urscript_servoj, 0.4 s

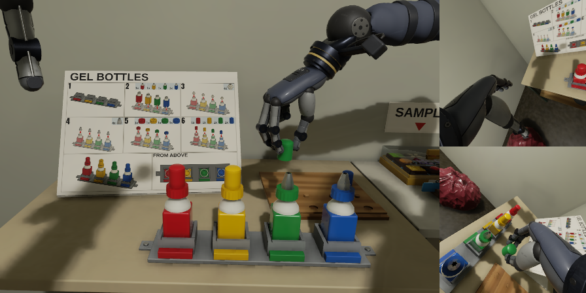R joints 116 62 -114 116 102 -47 -3, 487 -187 172, 0 0 -100, 59 81 0, 18, tips 15 29 124, 25 62 126, 6 63 125, -10 43 56, -22 42 51. L joints 100 53 -66 111 76 -97 53, 523 226 323, 0 0 -100, -100 0 0, 96, tips 15 12 123, 21 -106 124, 4 -106 125, -13 -107 122, -28 -104 102. Torso joints 587. Base. Camera 201 323 351, 62 -72 -31, -75 -66 2
servoj([2.0283, 1.0787, -1.9938, 2.0294, 1.7806, -0.8215, -0.0539]) # right
rq_move(208) # right
set_thumb([0.015, 0.029, 0.124]) # right
set_index([0.025, 0.062, 0.126]) # right
set_middle([0.006, 0.063, 0.125]) # right
set_ring([-0.010, 0.043, 0.056]) # right
set_little([-0.022, 0.042, 0.051]) # right
servoj([1.7477, 0.9254, -1.1605, 1.9298, 1.3212, -1.6902, 0.9318]) # left
rq_move(0) # left
set_thumb([0.015, 0.012, 0.123]) # left
set_index([0.021, -0.106, 0.124]) # left
set_middle([0.004, -0.106, 0.125]) # left
set_ring([-0.013, -0.107, 0.122]) # left
set_little([-0.028, -0.104, 0.102]) # left
set_torso([0.587])
set_base([0.000, 0.000, 0.0000])

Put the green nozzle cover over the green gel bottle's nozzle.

servoj([2.0896, 1.0048, -1.9810, 2.1711, 1.6854, -0.8165, 0.2173]) # right
rq_move(246) # right
set_thumb([0.017, 0.045, 0.120]) # right
set_index([0.023, 0.052, 0.123]) # right
set_middle([0.006, 0.058, 0.123]) # right
set_ring([-0.010, 0.042, 0.056]) # right
set_little([-0.021, 0.041, 0.052]) # right
servoj([1.7474, 0.9232, -1.1616, 1.9291, 1.3196, -1.6900, 0.9330]) # left
set_base([0.000, 0.000, 0.0006])
